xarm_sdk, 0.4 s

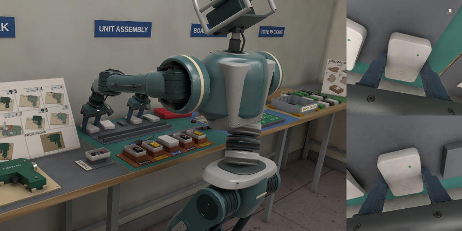R 675 -106 25, 35 1 -94, -2 100 0, 56. L 676 149 24, 31 3 -95, -9 100 0, 54. Base. Camera -705 987 618, 67 -67 -30, -68 -73 9
right.set_servo_cartesian([675.4, -105.9, 24.7, 180.0, 20.5, -178.8])
right.set_gripper_position(432)
left.set_servo_cartesian([675.5, 149.0, 23.7, 180.0, 18.1, -174.7])
left.set_gripper_position(420)
base.move(0.0, 0.0, 0.0)

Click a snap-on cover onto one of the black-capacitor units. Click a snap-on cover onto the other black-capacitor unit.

right.set_servo_cartesian([675.5, -105.9, 33.7, 180.0, 20.4, -178.8])
right.set_gripper_position(345)
left.set_servo_cartesian([675.6, 149.0, 32.7, 180.0, 18.1, -174.7])
left.set_gripper_position(351)
